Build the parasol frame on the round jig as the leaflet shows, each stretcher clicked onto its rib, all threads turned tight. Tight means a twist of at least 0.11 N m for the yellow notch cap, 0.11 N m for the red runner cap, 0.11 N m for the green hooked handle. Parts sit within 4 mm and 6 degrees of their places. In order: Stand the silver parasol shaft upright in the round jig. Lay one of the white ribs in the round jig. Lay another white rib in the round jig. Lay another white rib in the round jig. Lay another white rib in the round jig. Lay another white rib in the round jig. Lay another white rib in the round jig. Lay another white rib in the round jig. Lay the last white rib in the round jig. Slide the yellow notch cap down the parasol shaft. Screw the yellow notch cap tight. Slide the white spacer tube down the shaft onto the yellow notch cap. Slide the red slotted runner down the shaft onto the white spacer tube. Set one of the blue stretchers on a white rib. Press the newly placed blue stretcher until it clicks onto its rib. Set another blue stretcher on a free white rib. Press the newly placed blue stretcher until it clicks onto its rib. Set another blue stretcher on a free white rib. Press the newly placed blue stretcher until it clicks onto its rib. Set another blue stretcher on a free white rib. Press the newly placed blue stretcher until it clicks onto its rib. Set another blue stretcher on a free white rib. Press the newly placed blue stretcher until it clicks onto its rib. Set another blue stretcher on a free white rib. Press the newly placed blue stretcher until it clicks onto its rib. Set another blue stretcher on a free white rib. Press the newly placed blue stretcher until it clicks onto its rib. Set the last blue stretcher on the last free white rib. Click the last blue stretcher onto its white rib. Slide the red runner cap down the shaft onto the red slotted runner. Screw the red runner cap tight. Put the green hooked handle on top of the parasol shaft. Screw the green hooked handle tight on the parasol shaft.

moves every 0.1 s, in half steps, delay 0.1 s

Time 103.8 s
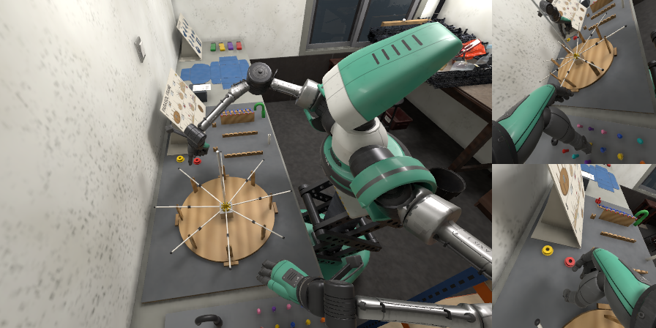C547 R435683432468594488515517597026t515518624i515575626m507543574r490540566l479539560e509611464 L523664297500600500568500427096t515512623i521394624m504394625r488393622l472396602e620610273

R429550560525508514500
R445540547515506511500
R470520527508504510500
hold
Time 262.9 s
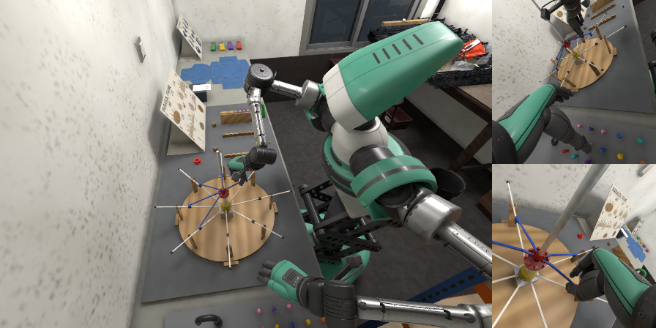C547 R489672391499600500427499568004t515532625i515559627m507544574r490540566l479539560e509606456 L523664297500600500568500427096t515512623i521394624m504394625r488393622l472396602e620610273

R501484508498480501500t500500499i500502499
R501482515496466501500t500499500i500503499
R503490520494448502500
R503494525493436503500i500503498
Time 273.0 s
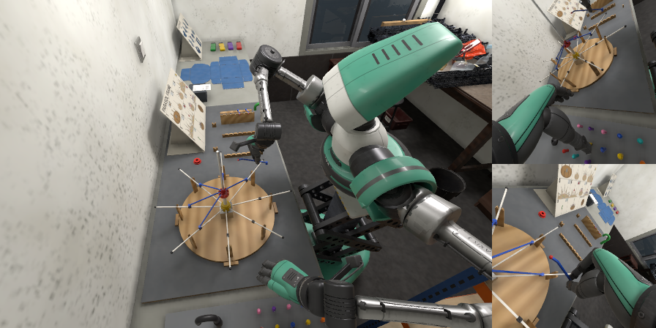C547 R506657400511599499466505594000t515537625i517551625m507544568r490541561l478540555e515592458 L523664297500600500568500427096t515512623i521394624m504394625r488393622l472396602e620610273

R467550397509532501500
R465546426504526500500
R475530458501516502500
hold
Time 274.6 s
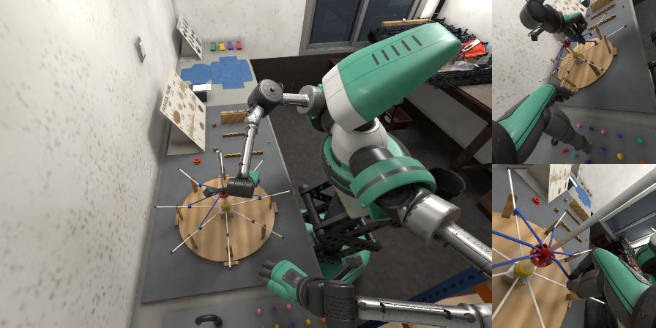C547 R498672377518598509496492600000t515537625i517551625m507544568r490541561l478540555e514605424 L523664297500600500568500427096t515512623i521394624m504394625r488393622l472396602e620610273

hold
Rt501505499
Rt500502499
R501500502t500499500i500501500
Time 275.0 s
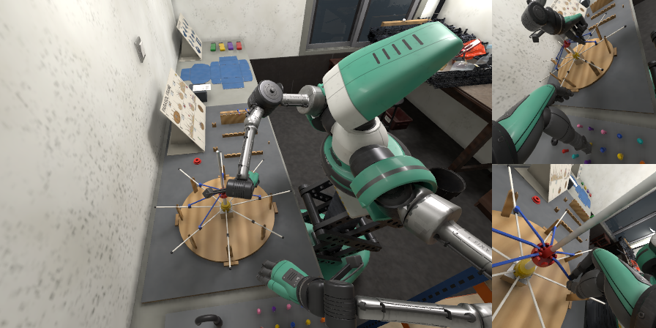C547 R498673377519598509496491600000t515536625i517551625m507544568r490541561l478540555e514605423 L523664297500600500568500427096t515512623i521394624m504394625r488393622l472396602e620610273

Rt500499500i500502501
Rt500499500i499503501
Rt500499499i499505501
Rt501495500i499508501m500500501r500500501l500500501
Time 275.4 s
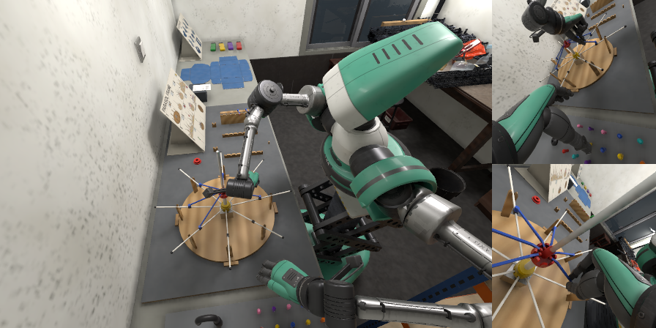C547 R498673377518598509496492600000t515534625i516552626m507544568r490541561l478540555e514605424 L523664297500600500568500427096t515512623i521394624m504394625r488393622l472396602e620610273

Ri499510500m500500503r500500502l500500502
Rt500497500m500500504
Rt500501500i500505499m500500504r500500502l500500502
Rt500503499i500502499r500500502
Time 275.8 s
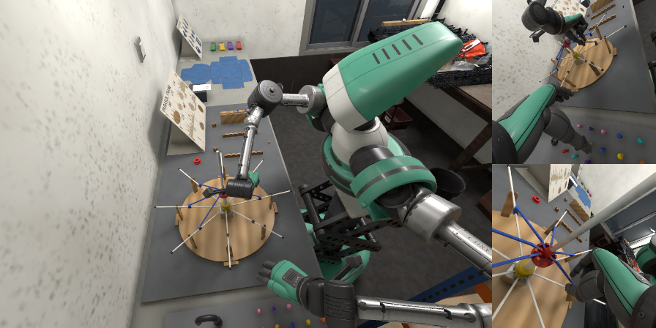C547 R498673377518598509496492600007t515530625i516561626m507544572r490541563l478540557e514605424 L523664297500600500568500427096t515512623i521394624m504394625r488393622l472396602e620610273

Rt500503500r500500502
Rm500500501l501500501
Rr500499501
R500498500l501499501
R498492501
R498484501500496500500t500499500
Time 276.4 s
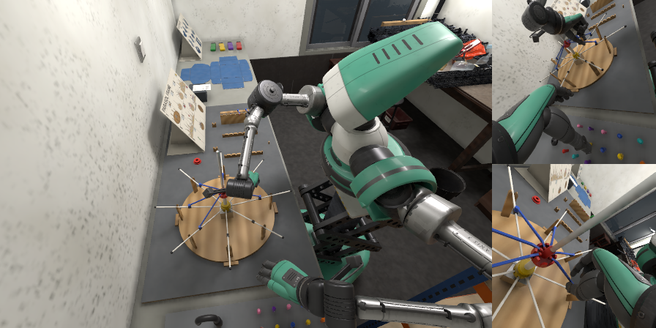C547 R498673377519598509496492600005t515533625i516561625m507544574r490540566l479540559e514605424 L523664297500600500568500427096t515512623i521394624m504394625r488393622l472396602e620610273

R503478503499482503500
R511478506496466506500e500476523
R521480509494448511500e495480536
R528484511490436512500e499468548
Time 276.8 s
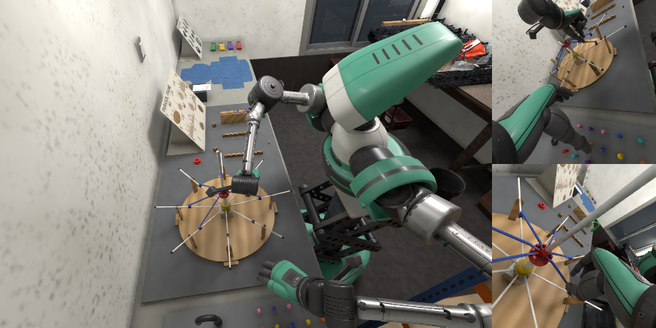C547 R499669378515598510483493598005t515532625i516561625m507544574r490540566l479539559e514602426 L523664297500600500568500427096t515512623i521394624m504394625r488393622l472396602e620610273

R534492510488430513500e504460550
R540500508489428511500e506464545
R541508506491426510500
R537512501492428512500
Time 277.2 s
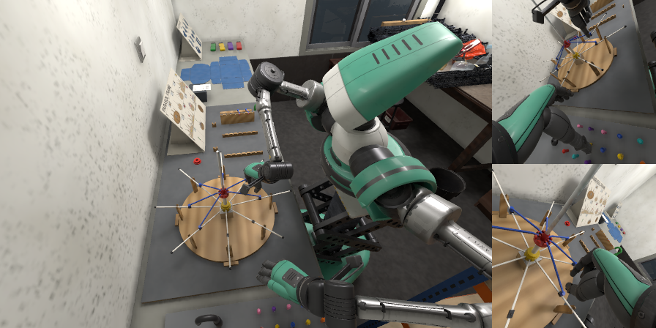C547 R505667380501600506438496579006t515532625i516561625m507544574r490540566l479539559e514595436 L523664297500600500568500427096t515512623i521394624m504394625r488393622l472396602e620610273

R533518498490430512500
R530522495491434510500
R523522493492446507500e502492527
R516520492493462505500
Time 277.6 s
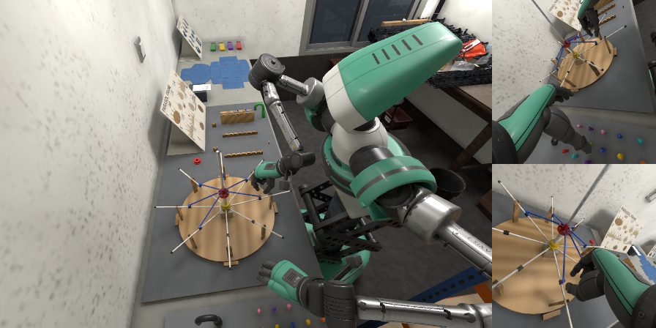C547 R512671379491600498408493538006t515532625i516561625m507544574r490540566l479539559e515592444 L523664297500600500568500427096t515512623i521394624m504394625r488393622l472396602e620610273

R509512495497480503500
hold
hold
hold
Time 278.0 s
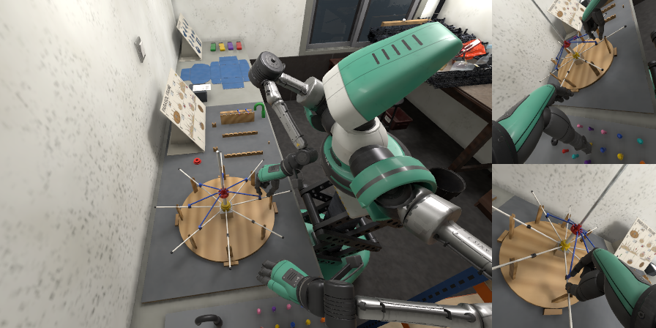C547 R514674377489599494403491521006t515532625i516561625m507544574r490540566l479539559e515592446 L523664297500600500568500427096t515512623i521394624m504394625r488393622l472396602e620610273

hold
R500502500
R500508500
R501514502
R501516502
R501516502
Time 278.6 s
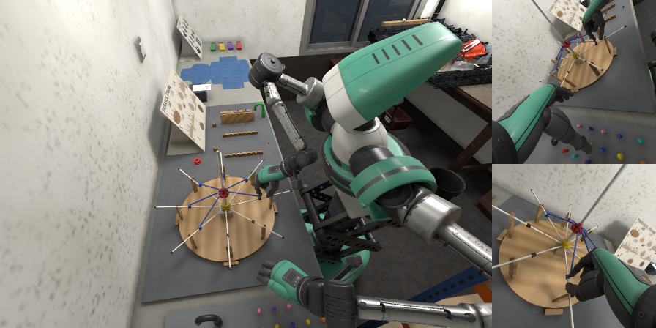C547 R514676378489599494403491521006t515532625i516561625m507544574r490540566l479539559e515592445 L523664297500600500568500427096t515512623i521394624m504394625r488393622l472396602e620610273

R503520501499502498500
R503524501i499501501
R503524501
R503522501
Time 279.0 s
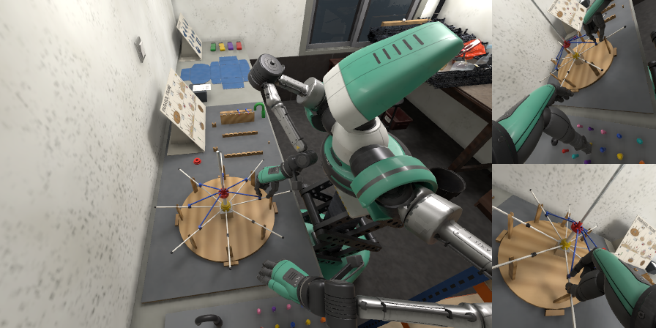C547 R513676377488599493403489522005t515532625i516561625m507544574r490540566l479539559e514593445 L523664297500600500568500427096t515512623i521394624m504394625r488393622l472396602e620610273

R503516501
R503504501i499502501
R501494502
R501488502
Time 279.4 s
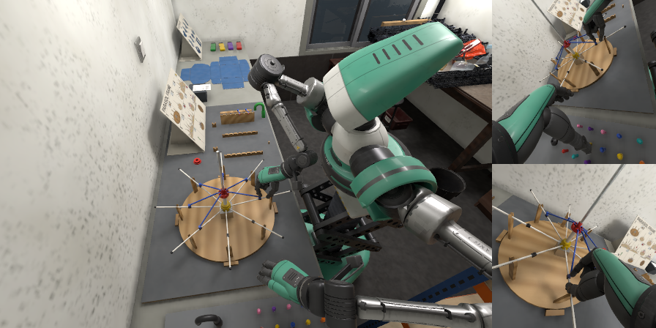C547 R514676377488599493403490522005t515532625i515561625m507544574r490540566l479539559e514593445 L523664297500600500568500427096t515512623i521394624m504394625r488393622l472396602e620610273

R501482502
hold
Ri500499500
hold
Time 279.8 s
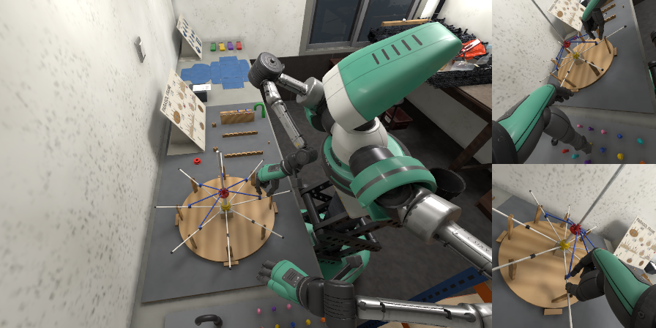C547 R514674378489599493403491522006t515532625i515562626m507544574r490540566l479539559e515592446 L523664297500600500568500427096t515512623i521394624m504394625r488393622l472396602e620610273

hold
R494488511500506500500t500501500i500499500
R485476527502514499500e507486525
R473470558501530497500e510484548
R462472585500544496500e508492572
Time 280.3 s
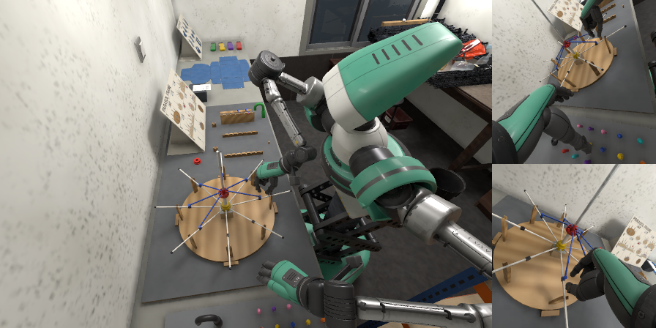C547 R512671380490599494404491526005t515533625i515561626m507544574r490540566l479539559e515591449 L523664297500600500568500427096t515512623i521394624m504394625r488393622l472396602e620610273

R457476606498554490500e512500592
R456484620497560486500e518510602
R458488625494560485500e526518612
R461492626492560486500e533528614
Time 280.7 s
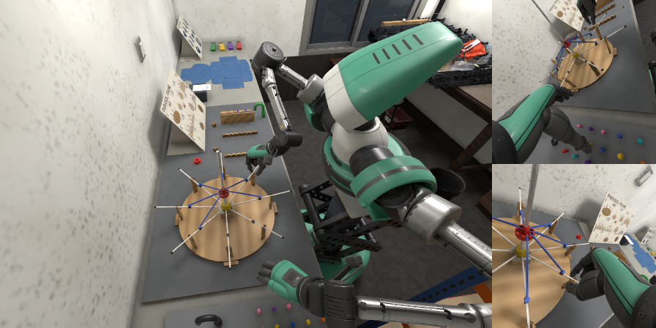C547 R504666401494600495420498560004t515533625i515561626m507544574r490540566l479539559e518591468 L523664297500600500568500427096t515512623i521394624m504394625r488393622l472396602e620610273

R463494628491562486500e543530612
R464498630488562485500e552540607
R467500631487562488500e558548600
R469504632490562491500e560550588
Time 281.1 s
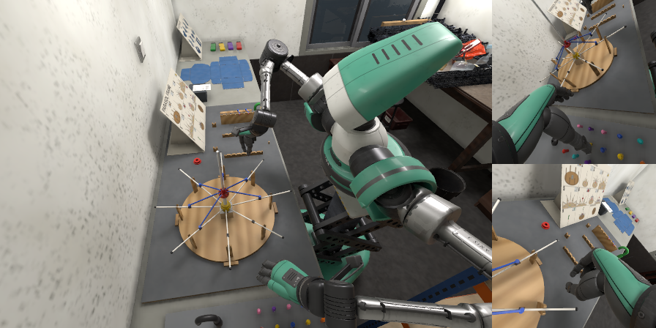C547 R496665428502599487454512588004t515533625i515561626m507544574r490540566l479539559e527598492 L523664297500600500568500427096t515512623i521394624m504394625r488393622l472396602e620610273

R471504631492562495500e560548571
R472506629494560496500e557546559
R474510628499560496500e551546549
R474510628504562499500e541538535
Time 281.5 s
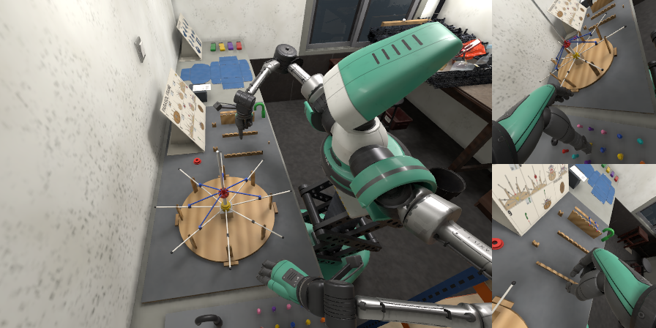C547 R490666455500598479496521598004t515533625i515561626m507544574r490540566l479539559e541608508 L523664297500600500568500427096t515512623i521394624m504394625r488393622l472396602e620610273

R475512630508562499500e530528523
R477514629509562496500e521522516
R478516626513562495500e507514506
R480520626516562492500e496508500
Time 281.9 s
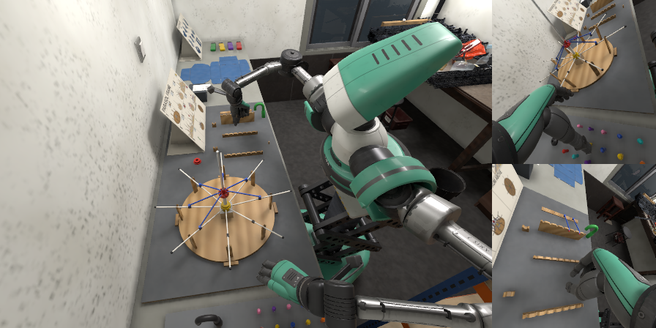C547 R485668482493598483540519590004t515533625i515561626m507544574r490540566l479539559e548615514 L523664297500600500568500427096t515512623i521394624m504394625r488393622l472396602e620610273

R482522625515562490500e484498491
R484526626515562488500e475494486
R487530627515562488500e462498480
R492536625513560489500e454502475
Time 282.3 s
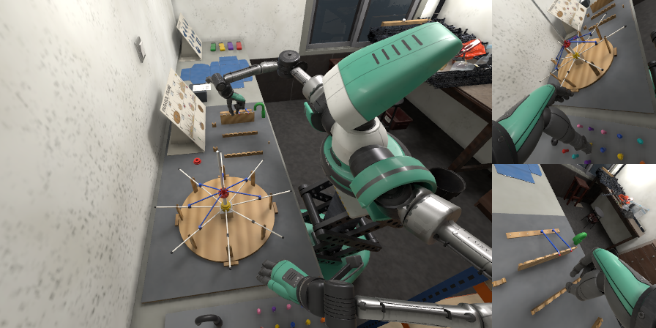C547 R482673509496600494576507564004t515533625i515561626m507544574r490540566l479539559e545616513 L523664297500600500568500427096t515512623i521394624m504394625r488393622l472396602e620610273

R500546618509558490500e451520472 Le500500500
R508552610505554492500
R515554589504542494500
R515544563504528499500
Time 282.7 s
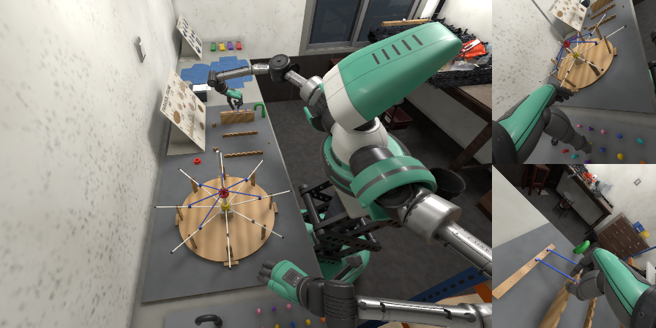C547 R482683534504600499596497527004t515533625i515561626m507544574r490540566l479539559e535619507 L523664297500600500568500427096t515512623i521394624m504394625r488393622l472396602e620610273

R510526532503514501500
R504508511
hold
R500500500502500499500
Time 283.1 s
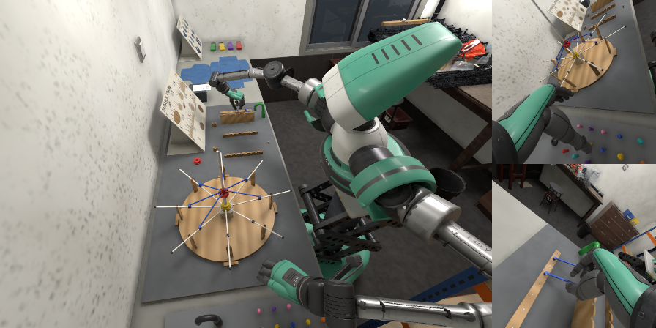C547 R484689542504600499599496514004t515533625i515561626m507544574r490540566l479539559e531624504 L523664297500600500568500427096t515512623i521394624m504394625r488393622l472396602e620610273

hold
hold
R500506500
R501512502
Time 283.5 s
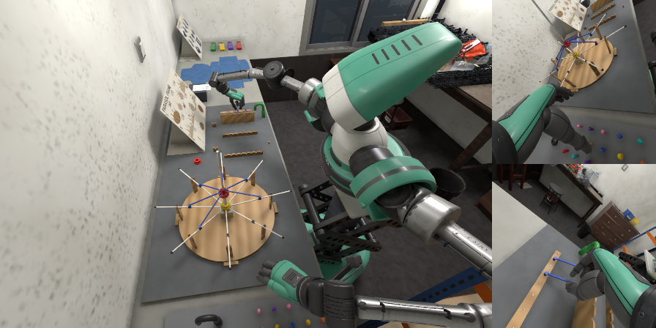C547 R484689542505600500599495514004t515533625i515561626m507544574r490540566l479539559e531624504 L523664297500600500568500427096t515512623i521394624m504394625r488393622l472396602e620610273

R503518501
R503520501
R503518501
R500512500t500503500i501495500
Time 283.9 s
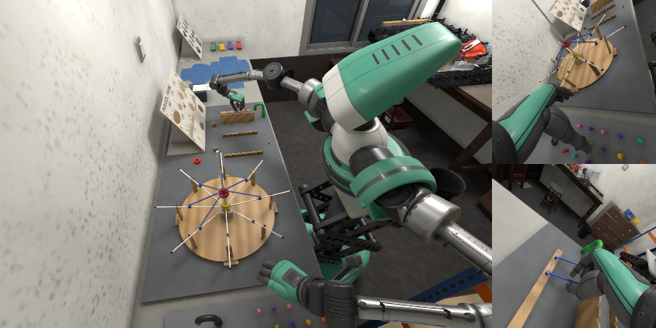C547 R484693542505600500599495514004t515533625i515561626m507544574r490540566l479539559e531626504 L523664297500600500568500427096t515512623i521394624m504394625r488393622l472396602e620610273

R500506500t500505500i501493500
Rt500506500i501493500
Rt500505500i501494499
R500498500t500505500
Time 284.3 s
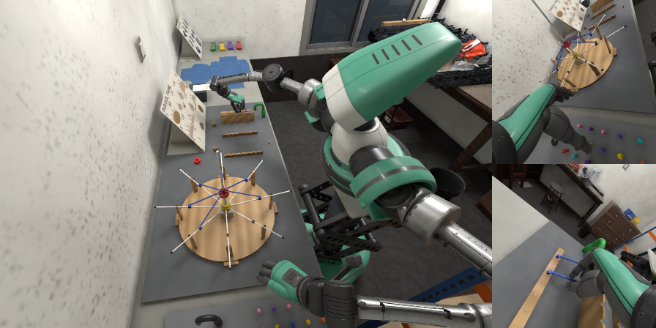C547 R485695542505600500599495514000t515537625i516555626m507544574r490540566l479539559e530627504 L523664297500600500568500427096t515512623i521394624m504394625r488393622l472396602e620610273

R499488498t500503498i501494498
R497474493498494501500t500505498i501493498m500500497r500501498l500500498
R491454478498480501500r500500497
R486440458500466500500m500500497l501500497
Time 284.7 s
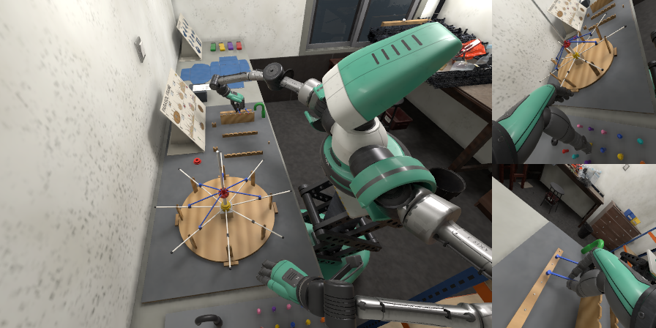C547 R484692542504600499599496515000t515538625i517553626m507544574r490540565l479539559e531625505 L523664297500600500568500427096t515512623i521394624m504394625r488393622l472396602e620610273

R482432432499448503500m500500497r500500497
R481432411499436503500e545466528
R488438397498430505500t501505498i500495498m500500498r500501498l500501499e543470522 Le500500500
R494446391496430506500e536472516
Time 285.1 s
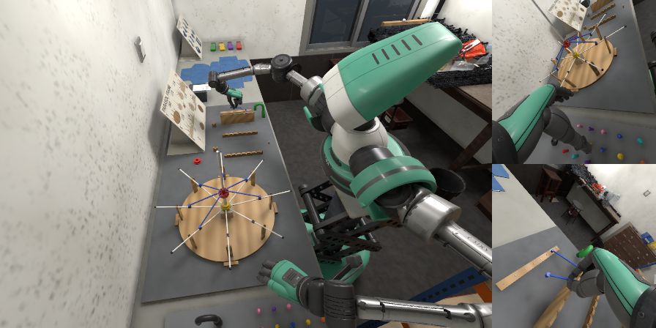C547 R481679529502600501587498549000t515538625i517553626m507544569r490540562l479539556e540618510 L523664297500600500568500427096t515512623i521394624m504394625r488393622l472396602e620610273

R501454386496430506500e534484515
R505458385494430507500e526490512
R509466383491430505500e519500510
R511468382491430505500
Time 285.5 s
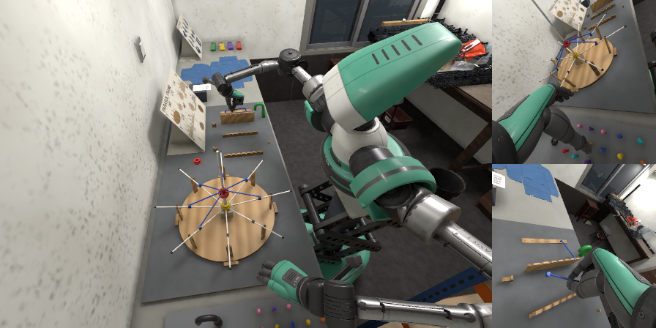C547 R480668505497600499551503586000t515538624i516553626m507544569r490541561l479540555e547614514 L523664297500600500568500427096t515512623i521394624m504394625r488393622l472396602e620610273

R512474382491430504500
R512476382490430502500
R514478379491430499500
R515480378493428498500e483470483
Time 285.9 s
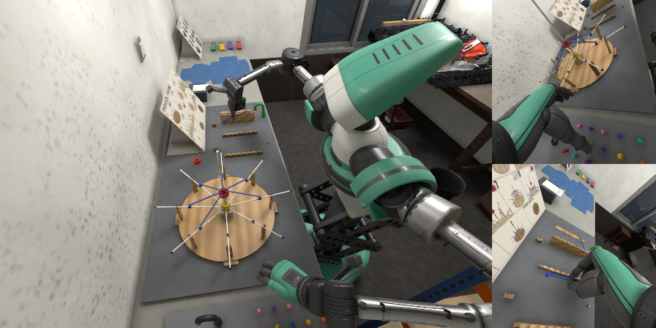C547 R482662480496600492502508600000t515538624i516553626m507544569r490541561l479540555e548613514 L523664297500600500568500427096t515512623i521394624m504394625r488393622l472396602e620610273

R515484378495428498500e479462478
R515486378497430497500
R515488377499430498500
R517492376501428497500
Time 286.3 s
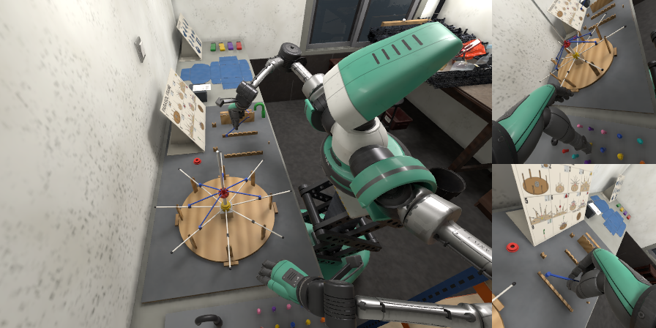C547 R486658454502599489452510587000t515538624i516553626m507544569r490541561l479540555e543606509 L523664297500600500568500427096t515512623i521394624m504394625r488393622l472396602e620610273

R517494376504430499500e459458449
R516496380504432500500e461458444
R516496385505434502500e463464442
R517498388505436502500e463472442
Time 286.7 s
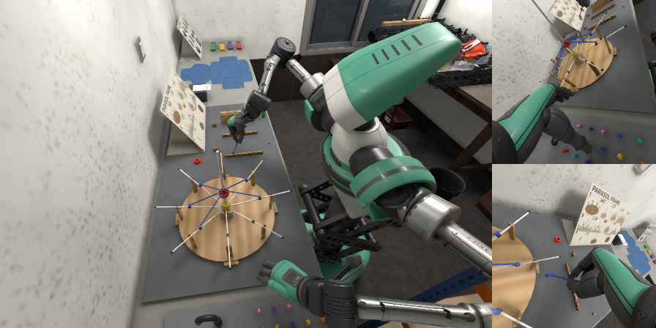C547 R489656429506600496416507553000t515538624i516553626m507544569r490541561l479540555e534597499 L523664297500600500568500427096t515512623i521394624m504394625r488393622l472396602e620610273

R517502388506438504500e462478440
R517506388504438505500e464484439
R516508387505436507500e465488436
R515508383503436507500e467492436
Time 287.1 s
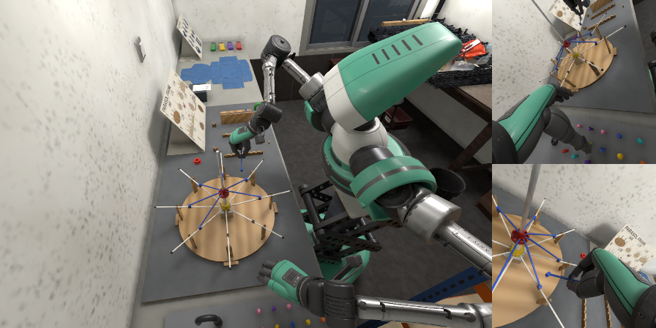C547 R493656406503600504401502510000t515538624i516553626m507544569r490541561l479540555e526592486 L523664297500600500568500427096t515512623i521394624m504394625r488393622l472396602e620610273

R514516379501432508500e466500434
R514524379500430506500e466510434
R508530381500430506500t502505499i501496499e465520436
R502540388498432505500e465532443
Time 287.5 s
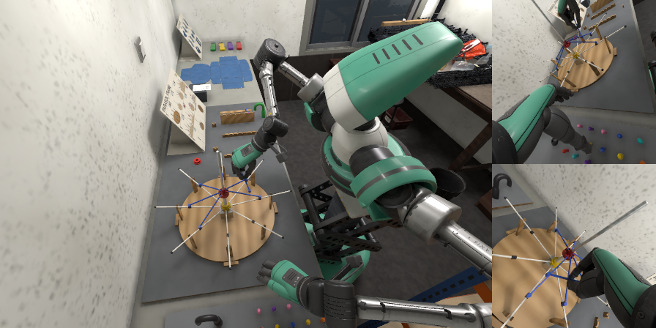C547 R495659382494600507408497462000t515538624i516553626m507544569r490541561l479540555e519591471 L523664297500600500568500427096t515512623i521394624m504394625r488393622l472396602e620610273

R496542407497442503500e470536456
R493538432496456501500e478530470
R495524464496474501500
R497508486
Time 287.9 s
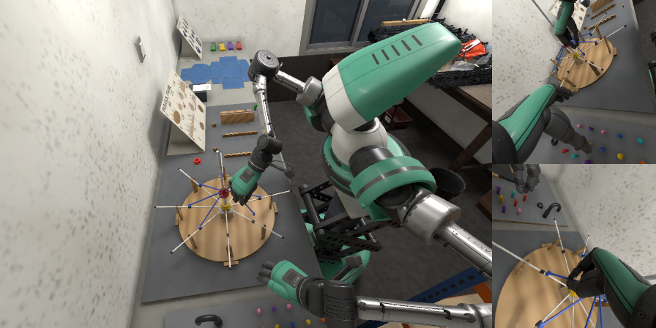C547 R494667362488599504431495427000t516538624i517553626m507544568r490541561l479540555e513597461 L523664297500600500568500427096t515512623i521394624m504394625r488393622l472396602e620610273

hold
hold
hold
hold
R501504502497500499500
